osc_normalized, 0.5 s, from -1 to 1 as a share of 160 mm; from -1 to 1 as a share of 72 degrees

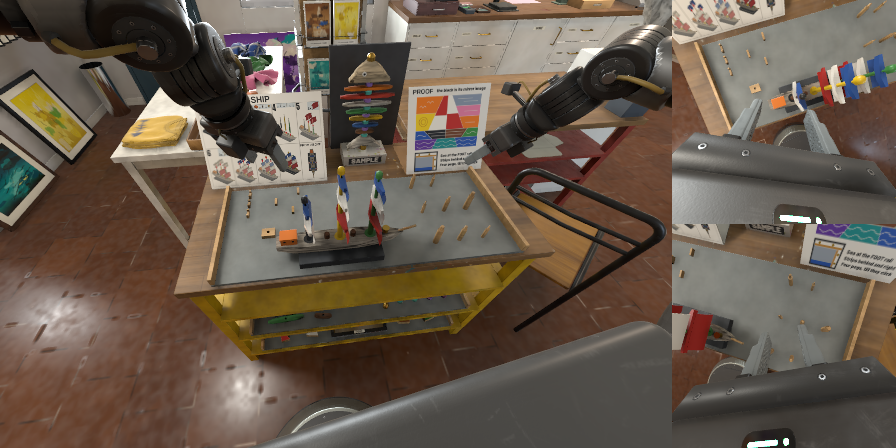R 568 -496 1065, 47 17 -87, 35 -94 0, 38. L 566 2 1147, 33 -25 -91, -61 -79 0, 60. Base. Camera 124 -19 1456, 62 -17 -76, -26 -97 0

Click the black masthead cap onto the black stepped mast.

[0.000, 0.000, 0.000, 0.000, 0.000, 0.000, 0.31, 0.001, 0.084, 0.025, 0.000, 0.000, 0.000, -0.08, 0.000, 0.000, 0.000]
